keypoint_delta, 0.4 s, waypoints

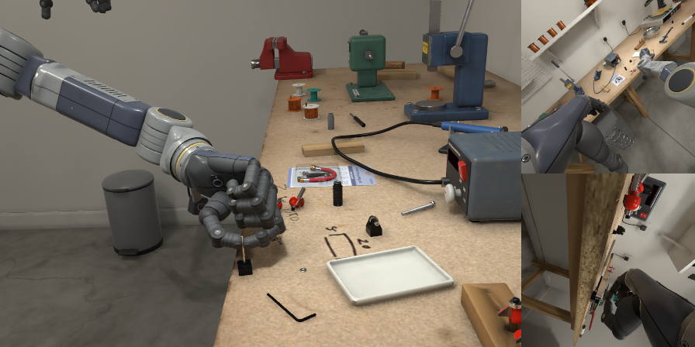R -37 264 488, -2 34 -94, 100 -7 -5, 0, tips 17 40 106, 19 52 108, 6 44 68, -10 42 61, -22 40 55. L -355 18 998, 4 100 -8, -95 6 31, 96, tips 15 12 123, 21 -106 124, 4 -106 125, -13 -107 122, -28 -104 102. Camera 298, -2 35 94, 100 7 0

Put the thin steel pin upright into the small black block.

R499508505501485494501484494t500502499i500498499m500500500r500500500l500500500 L500500500500500500500500500
